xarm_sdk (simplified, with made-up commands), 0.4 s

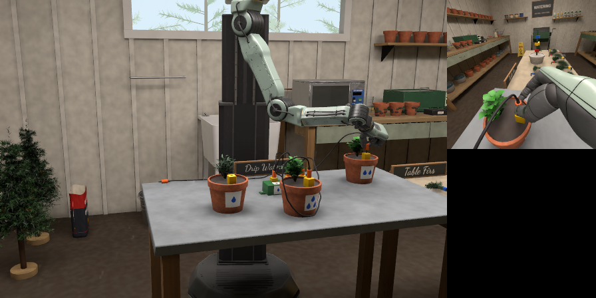R 219 527 181, -64 -4 -77, -14 99 7, 3, tips 19 41 148, 21 71 150, 8 54 75, -13 51 67. Base. Camera 1984 -127 543, -98 1 -21, 1 100 0
arm.set_servo_cartesian([218.7, 527.0, 180.5, 174.6, -39.7, -168.4])
arm.set_gripper_position(19)
arm.move_thumb(18.6, 40.8, 148.4)
arm.move_index(21.2, 71.2, 150.1)
arm.move_middle(8.3, 53.7, 75.4)
arm.move_ring(-13.3, 51.4, 67.1)
base.move(0.0, 0.0, 0.0)

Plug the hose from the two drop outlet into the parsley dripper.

arm.set_servo_cartesian([218.6, 526.2, 174.5, 174.6, -39.6, -168.4])
arm.set_gripper_position(0)
arm.move_thumb(20.5, 63.7, 140.4)
arm.move_index(25.2, 48.0, 141.1)
arm.move_middle(8.3, 53.5, 75.6)
arm.move_ring(-13.3, 51.3, 67.0)
base.move(-0.1, 0.0, 0.0)
